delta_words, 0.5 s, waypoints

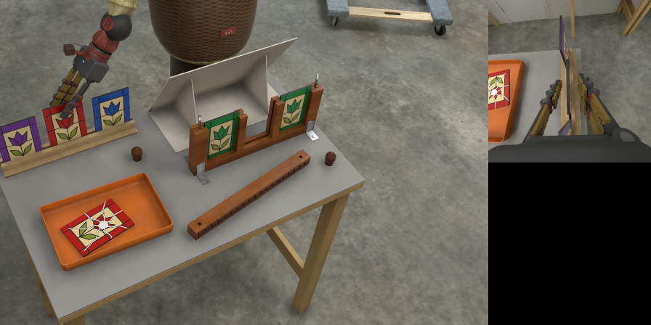R -393 1201 1212, -53 77 -36, -52 5 85, 36. Base. Camera 1354, 7 75 66, 100 -9 0

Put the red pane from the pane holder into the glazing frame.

R down 1 near 2 B500500500
